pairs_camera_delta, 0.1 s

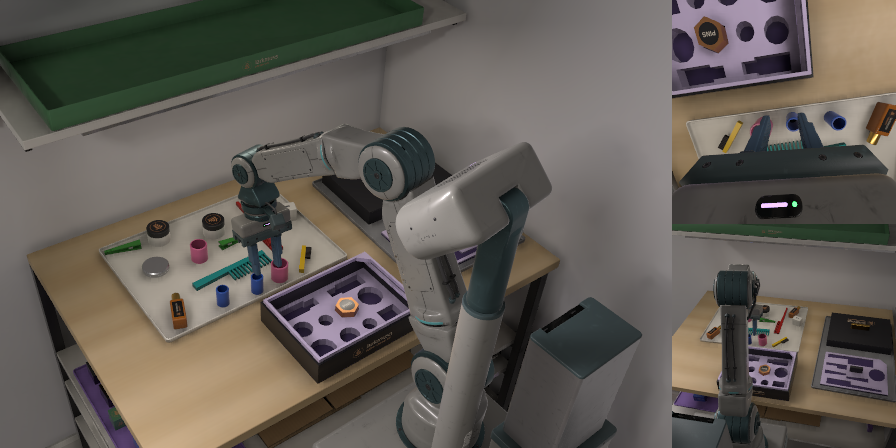R -142 82 1561, 6 86 51, -83 33 -45, 39. Base. Camera 1145, 4 -77 -63

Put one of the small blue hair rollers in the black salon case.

position x=-21 y=+5 z=+13 rotation rx=-1.4 ry=+0.6 rz=+0.0 | base forward=+0 left=+0 turn_left=+0.0
